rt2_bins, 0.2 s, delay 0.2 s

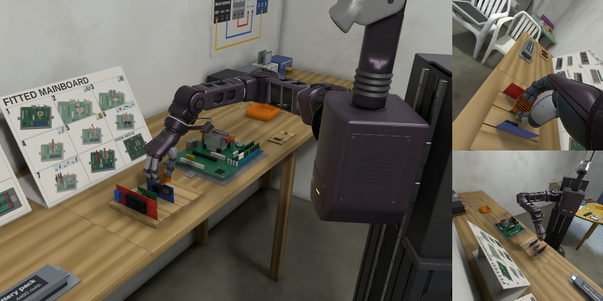R 461 -186 106, 0 2 -100, 70 71 1, 24, tips 13 21 104, 19 58 105, 5 58 105, -9 35 47, -18 35 43. Base. Camera 317 779 651, -1 -90 -43, -100 -1 5

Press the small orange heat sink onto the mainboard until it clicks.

0 104 94 125 128 128 136 224 128 128 128 128 128 128 128 128 128 128 128 128 128 128 128 128 128 128
